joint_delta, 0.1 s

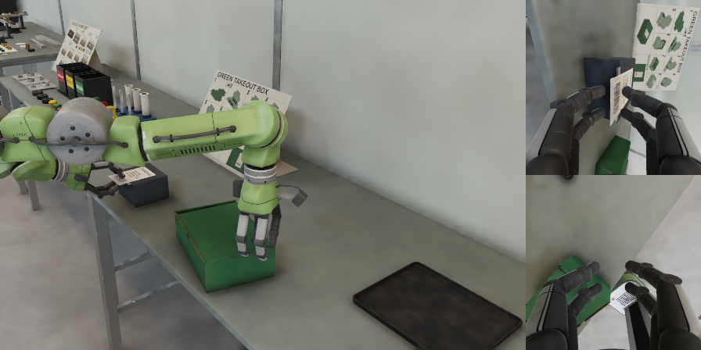R joints 17 45 34 17 139 120 -105, 655 -372 961, 0 0 -100, -68 -73 0, 35, tips 18 -26 146, 18 25 146, -18 25 146, -18 -26 147. L joints -12 -40 18 111 124 41 42, 461 221 877, 87 23 -43, 41 11 90, 22, tips 19 19 147, 18 -19 146, -18 -19 147, -18 19 147. Torso joints 741. Base. Camera 313 -1166 1522, 36 83 -42, 92 -39 1

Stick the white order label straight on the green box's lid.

R500500500500500500500501t500500500i500501501m500501500r500500500 L499500500500500500500494t500494500i500504500m500505500r500495500 B500500500
